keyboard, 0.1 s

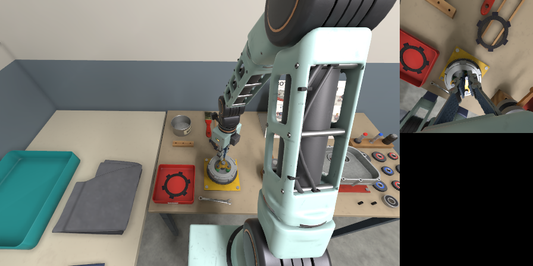R 95 634 398, 0 100 0, 70 0 72, 9. Base. Camera 753, 0 77 63, 100 0 0

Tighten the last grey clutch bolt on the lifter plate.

> d2 w1 e12 x9
